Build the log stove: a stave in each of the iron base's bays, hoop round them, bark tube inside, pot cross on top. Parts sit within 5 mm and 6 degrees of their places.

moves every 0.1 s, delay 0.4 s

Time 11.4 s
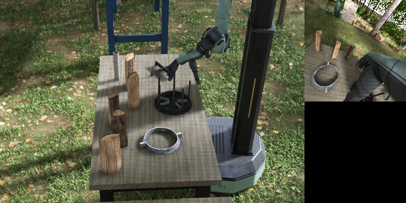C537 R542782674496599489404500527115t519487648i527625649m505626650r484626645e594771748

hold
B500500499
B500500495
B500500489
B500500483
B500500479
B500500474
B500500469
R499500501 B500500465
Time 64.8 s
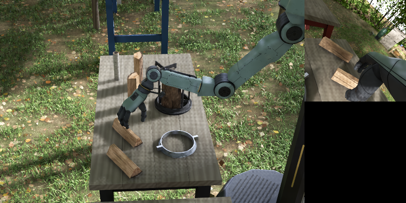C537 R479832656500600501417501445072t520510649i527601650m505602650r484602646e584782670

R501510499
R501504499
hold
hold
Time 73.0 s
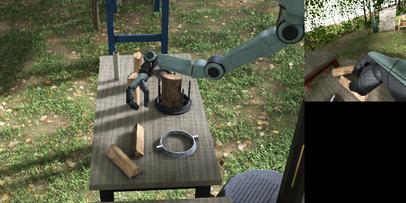C537 R490814666526566430406500465026t519533649i527579650m505579650r484580645e584777689

R501509476520507507500t500489500i500510500m500510500r500510500
R501509475521507507500
R500509475521507507500
R500510476521506506500
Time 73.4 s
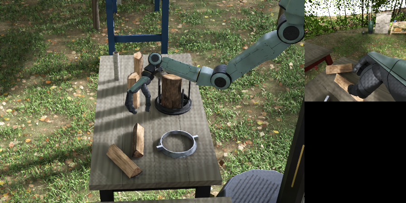C537 R489818659514582445404499474050t519522649i528591650m505591650r484592645e593788679

R500510477520506505500
R500511476520506505500
R499511476521506504500
R499511477521506503500
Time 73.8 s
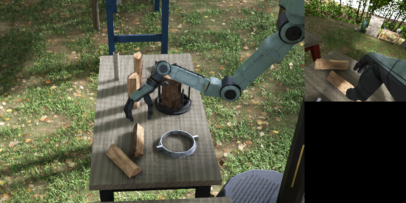C537 R489823650500596473401495484067t519513649i528599650m505599650r484600645e601795666

R499511477520505503500
R499511477520505503500
R499512478521505502500
R499512479520505502500
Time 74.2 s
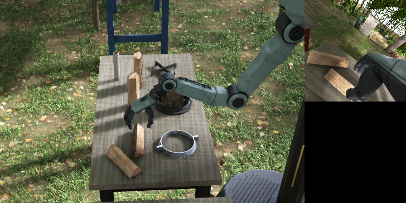C537 R488827641493600505401493492067t519513649i528599650m505600650r484600645e604797655

R499511480519505501500
R499508484515503501500
R499505488510502501500
R500503494506501500500
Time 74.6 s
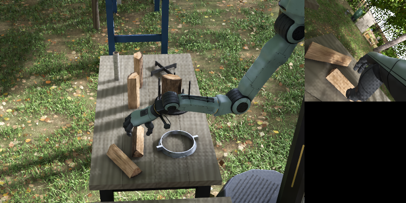C537 R488832632491593536400491497067t519513649i528599650m505600650r484600645e603794644

hold
hold
R499508501499500500500
R499517502
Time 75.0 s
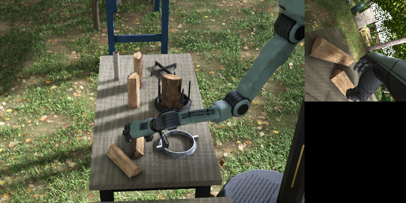C537 R487835626492584554400490500067t519513649i528599650m505600650r484600645e599790636

R499520504
R499519505
R500518505
R500518505
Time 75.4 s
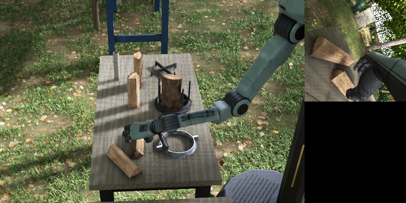C537 R487838626492584554400491500067t519513649i528599650m505600650r484600645e599790637

R500517504
R500514504
R500508502
hold
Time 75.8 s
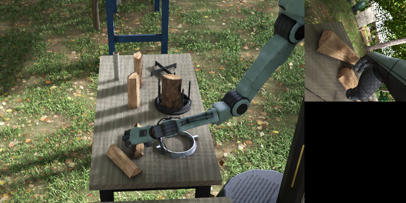C537 R487846628492584554400491500067t519513649i528599650m505600650r484600645e599790637

R500500500
Rt501500500
Rt501504500i500498500m500498500r500498500
Rt501508500i500495500m500495500r500495500
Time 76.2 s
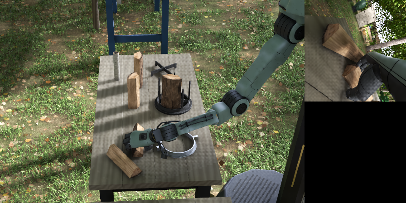C537 R487851629492584554400491500067t519513649i528599650m505600650r484600645e599790638

Rt501511500i500492500m500492500r500491500
Rt500512500i500490500m500490500r500490500
Rt500510500i500489500m500489500r500489500
Rt500497500i500500499m500489500r500490500
Rt501509498i500494498m500499499r500498500
Rt502522495i499490497m500498498
